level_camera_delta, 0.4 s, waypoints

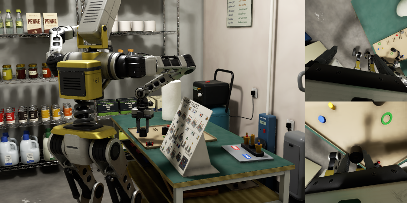R -63 526 1885, 0 100 0, 95 0 -30, 38. L -312 172 2227, 0 100 0, 91 0 -41, 110. Base. Camera 581, 0 19 98, 100 2 0

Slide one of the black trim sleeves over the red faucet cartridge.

R639442478500523500462 L500500500 B500500500
